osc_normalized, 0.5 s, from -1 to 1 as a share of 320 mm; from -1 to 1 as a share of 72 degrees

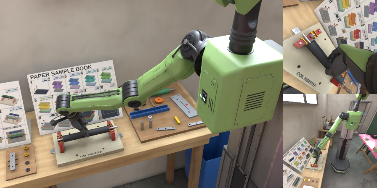R 444 -461 80, -43 31 -85, 1 -94 -35, 24, tips 15 28 124, 24 67 125, 6 67 125, -10 43 55. Base. Camera 537 622 1052, -26 -77 -58, -95 32 -1

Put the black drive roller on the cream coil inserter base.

[0.000, -0.001, -0.033, 0.006, 0.006, 0.000, 0.81, 0.000, 0.000, 0.000, 0.000, 0.000, 0.000, 0.000, 0.000, 0.000, 0.000, 0.000, 0.000, 0.000, 0.000, 0.000]
